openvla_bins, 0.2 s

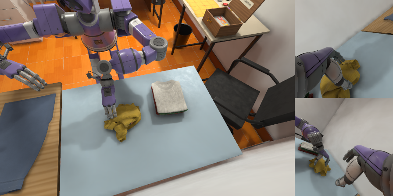R -452 -58 578, 49 61 62, 76 5 -65, 70, tips 15 5 124, 21 89 125, 4 89 125, -12 89 122. L -198 60 732, 0 63 77, -18 -76 62, 75, tips 15 -2 125, 21 -92 126, 4 -92 125, -12 -92 122. Base. Camera 758, 4 -48 -88

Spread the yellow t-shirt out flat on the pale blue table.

128 128 128 128 128 128 184 128 128 128 128 128 128 128 128 128 128 128 128 127 138 143 126 124 124 198 128 128 128 128 128 128 128 128 128 128 128 128 128 128 128
